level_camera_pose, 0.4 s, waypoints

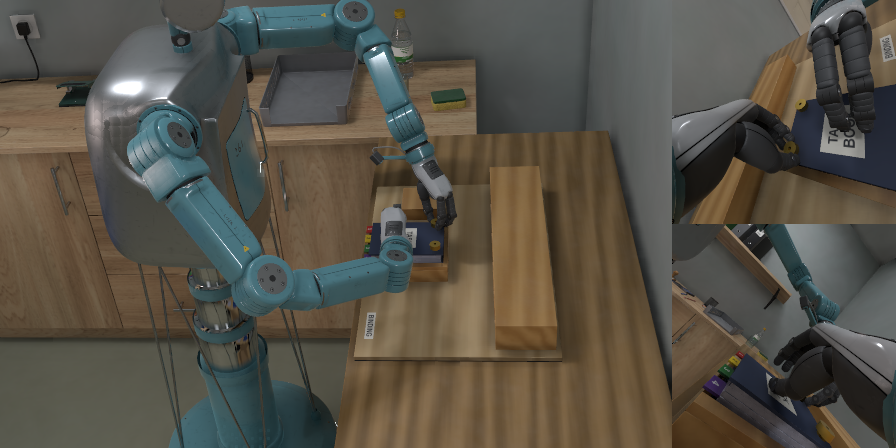R 5 1197 1638, 8 70 71, 8 -71 70, 20, tips 15 30 124, 24 64 126, 6 65 125. L 98 1204 1675, 0 100 0, -60 0 80, 17, tips 15 -30 125, 24 -62 126, 6 -61 126. Base. Camera 2138, -6 58 81, 99 10 0
R501799660508570571508429570020t500500500i500500500m500500500 L524801669500600500440500580017t500500500i500500500m500500500 B500500500

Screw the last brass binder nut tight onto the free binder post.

R501801659508571570508429570042t498478502 L525801668500600500463500593000t502479493i498510496m500508496
